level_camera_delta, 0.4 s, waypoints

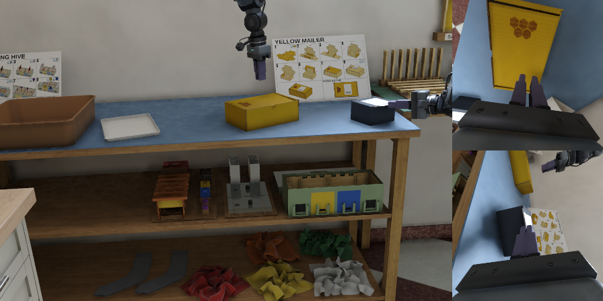R 575 451 1637, -78 11 62, -5 -99 11, 0. L 116 360 1796, 7 100 3, -46 1 89, 12. Base. Camera 1392, -2 34 94, 100 5 0

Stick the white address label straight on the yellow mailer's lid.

R523458452498500499499 L500500500 B500500500
